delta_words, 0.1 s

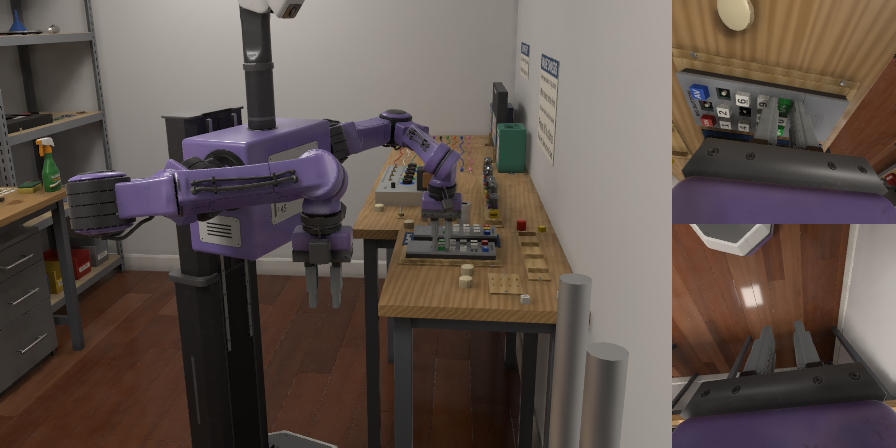R -33 447 1062, 0 100 0, 99 0 -11, 28. L 246 537 1618, 2 99 12, -98 0 18, 20. Base. Camera 589, -1 29 96, 100 3 0

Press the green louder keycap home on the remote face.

R right 0 L up 5 away 1 tipnear 5
